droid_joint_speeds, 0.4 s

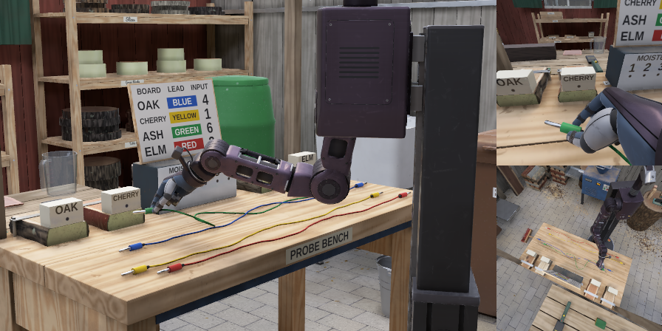R joints 4 17 -3 104 -2 -60 80, 531 -236 75, 51 38 -77, 56 -83 -3, 2, tips 13 28 104, 13 48 105, 6 38 52, -9 35 47, -18 35 42. Torso joints 821. Base. Camera -19 1269 478, 21 -96 -19, -98 -21 0

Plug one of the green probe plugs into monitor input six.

[-0.27, 0.05, 0.51, 0.29, -0.16, -0.25, 0.25, 1.00, 0.000, 0.000, 0.000, 0.000, 0.000, 0.000, 0.000, 0.000, 0.000, 0.000, 0.000, 0.000, 0.000, 0.000, 0.000, -0.001, 0.000, 0.000, 0.000]
